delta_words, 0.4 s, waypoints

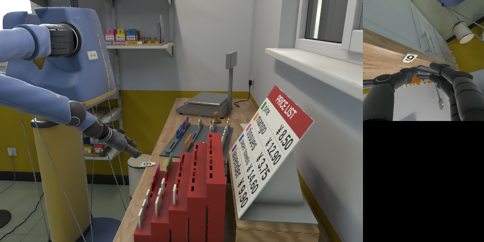R -205 511 1204, 45 62 64, -65 -27 72, 25, tips 0 -24 176, 15 23 178, -15 24 178. Base. Camera 586, 0 30 95, 100 1 0

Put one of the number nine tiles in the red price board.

R left 15 down 11 near 2 tipaway 15 cw 20 tipleft 4 open 1t500500500i500500500m500500500
